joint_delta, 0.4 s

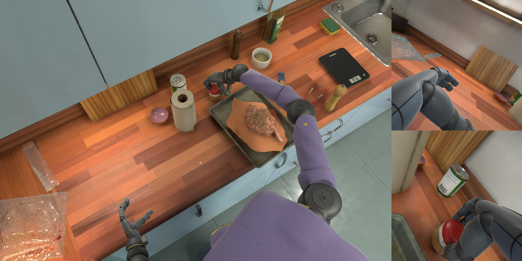R joints 92 55 -101 53 103 -41 -12, 644 -515 59, 0 -1 -100, 100 9 -1, 47, tips 16 9 106, 26 71 107, 7 71 107. L joints 16 21 -24 117 23 -41 80, 521 81 83, 30 -89 -34, -95 -32 0, 79, tips 17 7 105, 26 -88 107, 7 -88 107. Torso joints 323. Camera 194 123 1199, 30 -33 -89, -76 -65 -1

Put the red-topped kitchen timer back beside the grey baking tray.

R480490510479509509483485t500524496i500482496m500489498 L501500500499500501500501t500500500i500500500m500500500
